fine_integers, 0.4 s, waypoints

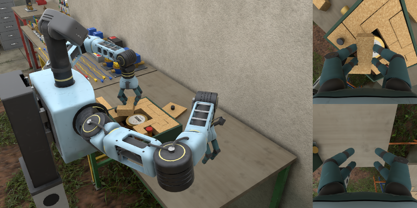R 402 -329 958, 0 0 -100, -1 -100 0, 44, tips 19 -31 131, 19 30 131, -19 30 131, -19 -31 131. L 368 151 958, 1 2 -100, 80 -60 0, 31, tips 19 24 130, 19 -23 131, -19 -23 131, -19 23 131. Base. Camera -143 -898 1660, 45 72 -53, 84 -55 -3
40190,-32871,95825,31393,-133,-34,4446,1881,-3062,13134,1857,3004,13075,-1857,3008,13057,-1857,-3052,13119,36756,15060,95808,-27988,-14020,-225,3052,1856,2351,12987,1857,-2321,13079,-1857,-2331,13074,-1857,2338,13052,0,0,0

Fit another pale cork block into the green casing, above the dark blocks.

40179,-32921,95804,31407,-133,-29,4457,1880,-3058,13138,1857,2968,13081,-1857,2958,13070,-1857,-3046,13125,35235,654,94842,-31191,-3702,20,1539,1856,658,12393,1857,479,11879,-1857,470,11873,-1857,-460,11852,-1,-10,1
